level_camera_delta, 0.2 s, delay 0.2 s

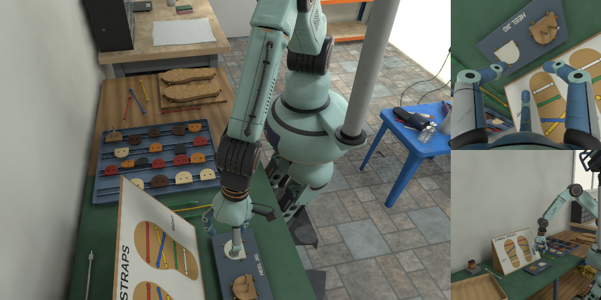R 11 669 398, -7 99 -13, -75 -13 -64, 66, tips 0 -41 146, 35 20 147, -36 21 146. Base. Camera 797, 0 69 73, 100 0 0

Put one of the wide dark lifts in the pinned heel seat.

R459500587502557492499t500499500i501501500m500500500 B500500500
